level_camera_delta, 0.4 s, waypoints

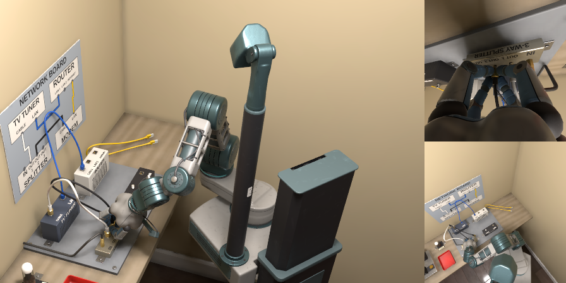R -210 1249 1201, -49 81 32, -87 -42 -27, 13, tips 0 -16 156, 17 0 156, 0 15 157, -16 0 157. Base. Camera 1312, 4 61 79, 100 -7 0

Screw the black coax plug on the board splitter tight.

R501499499501498499488t500511495i482500490m500482489r519500489 B500500500
